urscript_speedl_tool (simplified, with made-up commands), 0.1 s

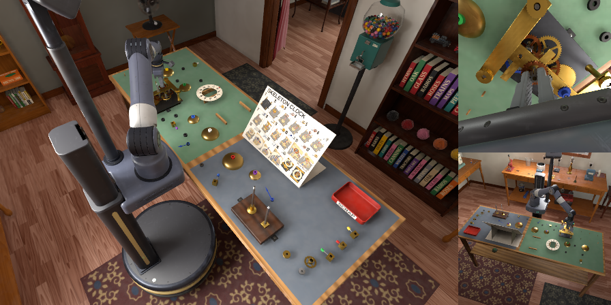R -393 969 1335, 1 100 -1, 10 -1 -99, 12. Base. Camera 1099, 0 77 64, 100 1 0

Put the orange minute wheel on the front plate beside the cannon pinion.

speedl(in_tool([0.000, 0.000, 0.036, 0.00, 0.00, 0.00]), a=5)
rq_move(238)
set_base([0.000, 0.000, 0.00])
